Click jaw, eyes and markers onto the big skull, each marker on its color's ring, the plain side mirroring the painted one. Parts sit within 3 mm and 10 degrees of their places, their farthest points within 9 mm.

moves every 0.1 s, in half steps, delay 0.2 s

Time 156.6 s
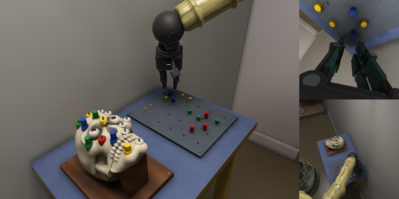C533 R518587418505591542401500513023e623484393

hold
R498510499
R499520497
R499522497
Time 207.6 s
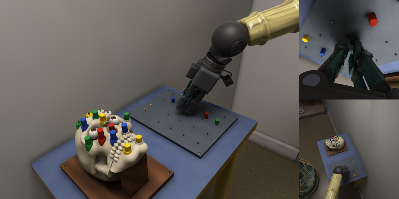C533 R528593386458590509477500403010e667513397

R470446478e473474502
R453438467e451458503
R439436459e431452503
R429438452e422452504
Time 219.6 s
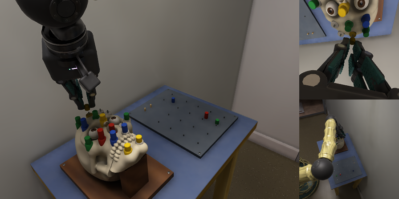C533 R466556346488590541404500471010e577467371

R500514500
R500518500
R499520502
R499520502
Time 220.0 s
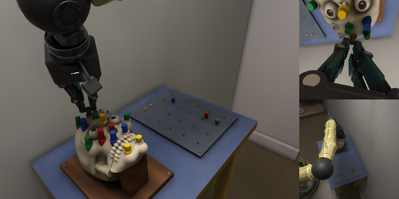C533 R467558346488590541404500471010e576468371

R499514502
hold
hold
R499508502e498508506
R500502500
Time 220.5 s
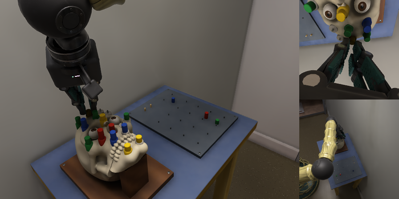C533 R466559346487590541404500471010e576468371

R500500500
R500500500500500500510
R500500500500500500506
hold
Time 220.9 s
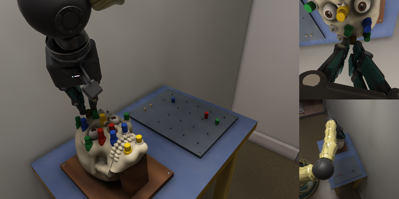C533 R466559346488590541404500471010e576468371

hold
R501498498
R500488500
R502474501500502500500
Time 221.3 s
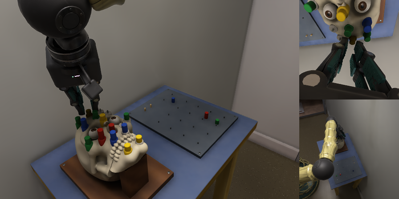C533 R466559346488590541404500471016e576468371

R511452505500504500500e521484496
R522438509500504500507e538480499
R541444520500506500500e552478505
R560460528500506500500e567482511
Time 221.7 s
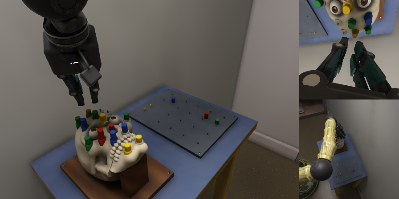C533 R468552347488590541404500473016e579466371

R578484536500506500500e580492521
R592508544500506500500e588502529
R595528547501506498500e587510531
R594540545501506498500e583518529
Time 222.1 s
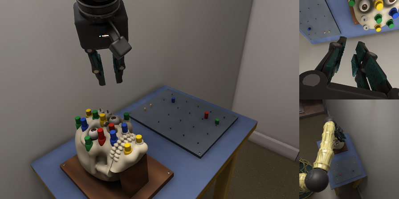C533 R483545354490590541403499477023e593463374

R589548541501506498500e581522530
R589552541500506500500e577526529
R586558539498506499500e575530528
R584560538499506497500e571534526
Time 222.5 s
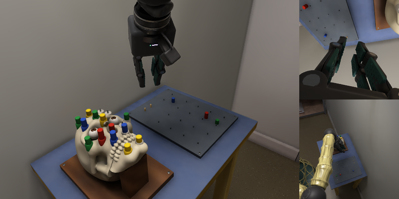C533 R503554364491590542402499481023e612466380

R583562540501508498500e570536524
R582564537501508498500e571538522
R580566537500506500500e570540519
R576566535500506500500e568542518
